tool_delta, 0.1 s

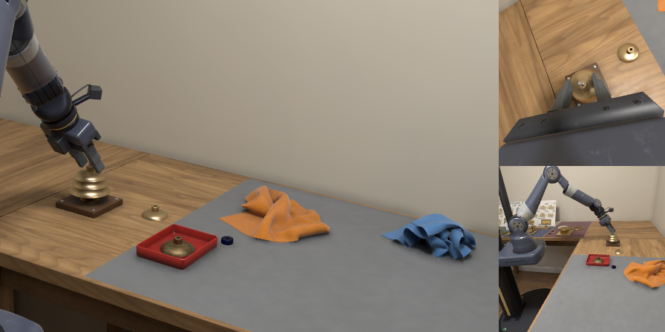R -291 506 1473, 33 82 47, 82 0 -58, 40. Base. Camera 1403, 2 31 95, 100 -8 0

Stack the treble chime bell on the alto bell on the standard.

R502500495 B500500500
